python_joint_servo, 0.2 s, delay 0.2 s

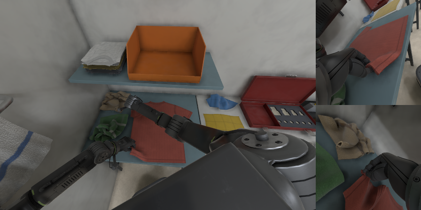R joints 38 3 -38 55 -4 -55 46, 646 -86 826, 6 -1 -100, 99 -13 6, 0, tips 11 44 101, 19 46 105, 3 50 106, -11 41 103, -23 43 92. L joints 34 38 -77 105 51 -37 -5, 370 4 822, -4 -12 -99, -36 93 -10, 0, tips 13 -38 103, 18 -50 106, 4 -49 104, -10 -44 102, -23 -46 92. Torso joints 812. Base. Head -26 52. Camera 120 -41 1475, 56 -27 -79, -43 -90 -1
right.servo_j([0.665, 0.047, -0.665, 0.963, -0.070, -0.958, 0.801])
right.gripper.move(0.000)
right.move_thumb(0.011, 0.044, 0.101)
right.move_index(0.019, 0.046, 0.105)
right.move_middle(0.003, 0.050, 0.106)
right.move_ring(-0.011, 0.041, 0.103)
right.move_little(-0.023, 0.043, 0.092)
left.servo_j([0.598, 0.662, -1.341, 1.837, 0.886, -0.645, -0.092])
left.gripper.move(0.000)
left.move_thumb(0.013, -0.038, 0.103)
left.move_index(0.018, -0.050, 0.106)
left.move_middle(0.004, -0.049, 0.104)
left.move_ring(-0.010, -0.044, 0.102)
left.move_little(-0.023, -0.046, 0.092)
torso.move(0.812)
base.move(0.000, 0.000, 0.000)
head.move(-0.449, 0.899)

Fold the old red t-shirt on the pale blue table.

right.servo_j([0.666, 0.046, -0.665, 0.957, -0.070, -0.956, 0.801])
right.move_thumb(0.015, 0.054, 0.096)
right.move_index(0.017, 0.034, 0.101)
right.move_middle(0.004, 0.042, 0.102)
left.servo_j([0.571, 0.658, -1.306, 1.837, 0.886, -0.663, -0.114])
left.move_thumb(0.015, -0.049, 0.097)
left.move_index(0.017, -0.038, 0.101)
left.move_middle(0.004, -0.046, 0.103)
